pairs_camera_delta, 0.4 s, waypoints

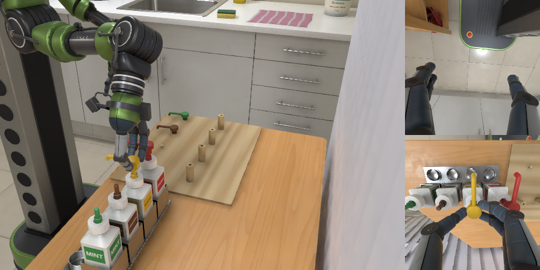R -143 50 778, -1 84 54, 24 -52 82, 17, tips 0 -17 144, 12 18 146, -12 18 146. L -318 -156 1517, -1 86 50, -95 -17 27, 126, tips 0 75 145, 12 -74 147, -12 -74 147. Base. Camera 1394, 1 -86 -50

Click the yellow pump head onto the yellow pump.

R: position x=-1 y=+9 z=+6 rotation rx=+0.0 ry=+0.2 rz=+0.7 grip=-14 thumb thumb_x=+0 thumb_y=+18 thumb_z=-8 index index_x=+0 index_y=-16 index_z=-6 middle middle_x=+0 middle_y=-15 middle_z=-5 | L: position x=+0 y=+0 z=+0 | base forward=+0 left=+0 turn_left=+0.0
